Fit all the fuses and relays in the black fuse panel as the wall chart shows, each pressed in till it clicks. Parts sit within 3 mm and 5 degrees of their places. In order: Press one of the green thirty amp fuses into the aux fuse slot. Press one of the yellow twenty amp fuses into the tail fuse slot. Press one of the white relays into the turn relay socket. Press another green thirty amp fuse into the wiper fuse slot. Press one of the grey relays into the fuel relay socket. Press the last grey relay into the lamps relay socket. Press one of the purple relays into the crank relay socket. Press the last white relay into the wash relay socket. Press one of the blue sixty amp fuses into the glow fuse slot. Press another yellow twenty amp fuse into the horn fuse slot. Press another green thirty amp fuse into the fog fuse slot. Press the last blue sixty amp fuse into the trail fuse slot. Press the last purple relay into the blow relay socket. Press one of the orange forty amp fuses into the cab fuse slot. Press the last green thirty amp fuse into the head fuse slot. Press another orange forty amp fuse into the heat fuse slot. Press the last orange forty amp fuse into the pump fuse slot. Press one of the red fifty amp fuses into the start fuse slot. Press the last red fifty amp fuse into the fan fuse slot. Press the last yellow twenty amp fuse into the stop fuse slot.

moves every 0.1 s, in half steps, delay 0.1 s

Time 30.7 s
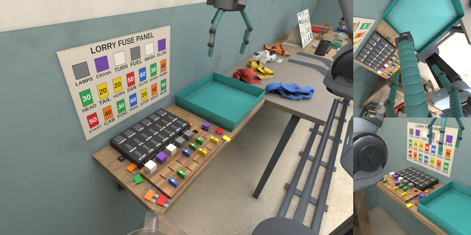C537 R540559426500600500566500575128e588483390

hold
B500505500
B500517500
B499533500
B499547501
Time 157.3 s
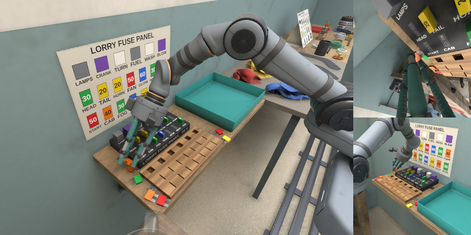C537 R463622352459578452550563560035e539532370

hold
R505498505
R510496511498502502500
R510492513
R512492512500500500500
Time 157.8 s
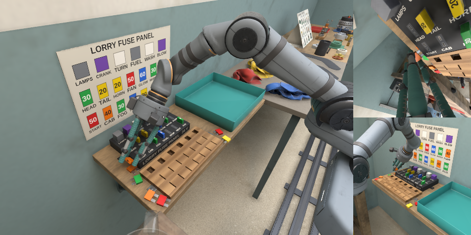C537 R464621353458577451549564559035e540531371

R512494514
R510496515
R510496513
R507498509500500500490
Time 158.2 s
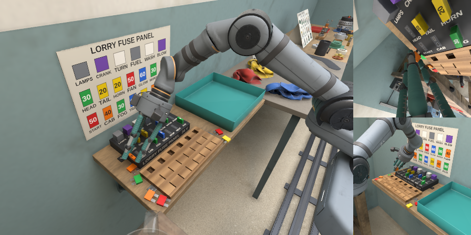C537 R467619356458577451550564559035e542530373

hold
R500500500
hold
hold
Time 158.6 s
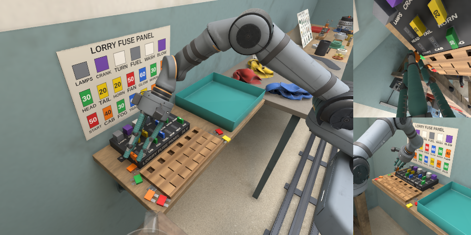C537 R467619357458577451550564559034e543530373

hold
hold
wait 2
R500488500
R500476502
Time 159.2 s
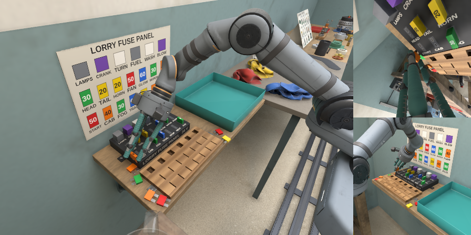C537 R467618357458577451549564559034e543529373

R508480513
R516490528498500502500
R528496553495500505500
R534500568491498505500
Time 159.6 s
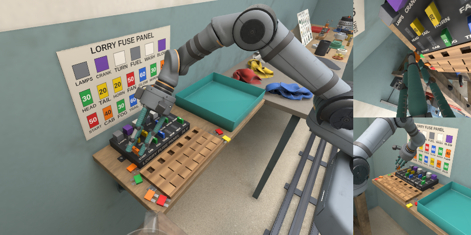C537 R469616361458576451549565559034e545528375

R528500559
R517502536496500503500
R508504513
R503506504
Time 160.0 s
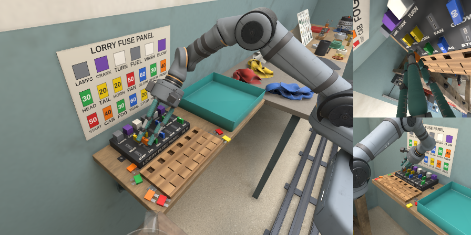C537 R475616371456573448547569556034e550530383

R500506500
hold
R500502498
hold
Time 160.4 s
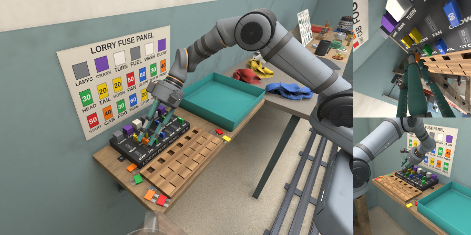C537 R475617371456573448547568556034e550531384

hold
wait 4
R502502502
R502506502502500498500
R502510500
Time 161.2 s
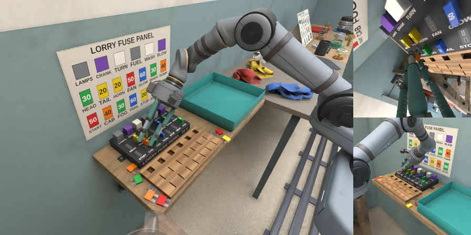C537 R476617372456573448547568556034e550531384

R500512500
R500514500
R500514500
R500514500
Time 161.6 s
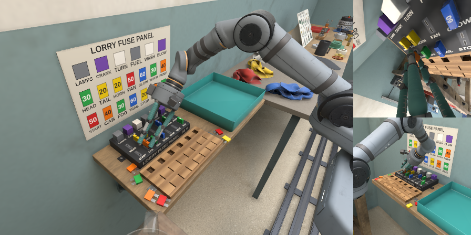C537 R475619371456573448547568556034e549532384

hold
hold
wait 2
R498514498
R498520498
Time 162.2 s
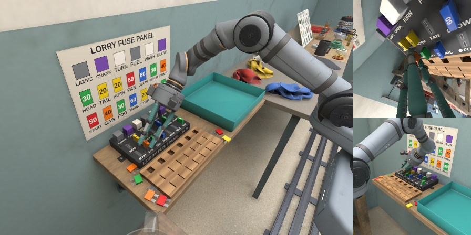C537 R475620371456573448547568556034e549533384

R495526497
R495532495
R495534495
R495526495
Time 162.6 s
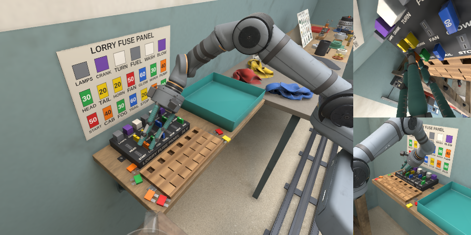C537 R475621371456573448547568556034e549534384

R495520497
R498512498
R500504500
R500498502
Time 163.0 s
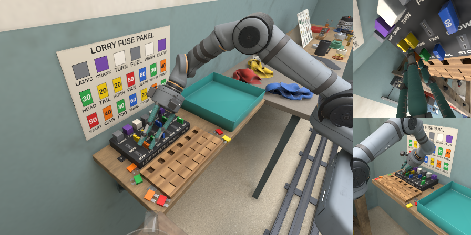C537 R475621371456573448547568556034e549533384

R500496502
hold
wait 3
R502498502500500500510
R502500502500500500508
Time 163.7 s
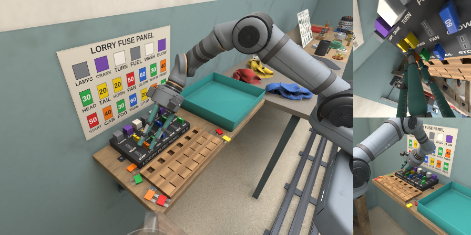C537 R475621371456574448547568556034e549533384

hold
hold
hold
hold
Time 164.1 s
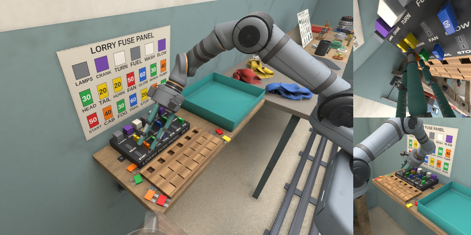C537 R476621372456574448547568556042e549533384

hold
hold
R500484500
R500470500500498500460
R499470496504494501460
